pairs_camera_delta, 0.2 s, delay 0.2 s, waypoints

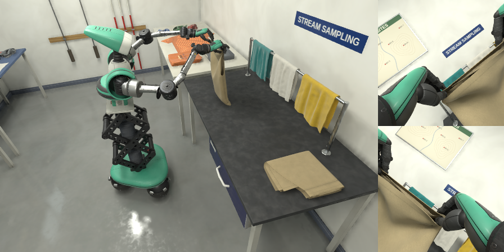R 228 -510 1585, 65 31 70, 57 -80 -18, 0, tips 16 39 125, 22 53 126, 4 49 126, -12 47 122, -28 83 110. L 175 -649 1761, 74 53 40, -67 57 48, 0, tips 16 -37 125, 21 -51 126, 3 -47 125, -12 -47 122, -27 -49 110. Base. Camera 1830, -7 -78 -62

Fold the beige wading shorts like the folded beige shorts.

R: position x=-26 y=+34 z=+14 rotation rx=+0.7 ry=+0.7 rz=-0.4 thumb thumb_x=+5 thumb_y=+42 thumb_z=-25 index index_x=-4 index_y=-26 index_z=-14 middle middle_x=+1 middle_y=-13 middle_z=-9 ring ring_x=+0 ring_y=+0 ring_z=+0 little little_x=+0 little_y=+1 little_z=+0 | L: position x=-28 y=+30 z=+19 rotation rx=-0.2 ry=+0.7 rz=-0.9 thumb thumb_x=+5 thumb_y=-42 thumb_z=-24 index index_x=-3 index_y=+24 index_z=-13 middle middle_x=+3 middle_y=+12 middle_z=-7 ring ring_x=+0 ring_y=+0 ring_z=+0 little little_x=+0 little_y=-1 little_z=+0 | base forward=-1 left=+0 turn_left=+0.0
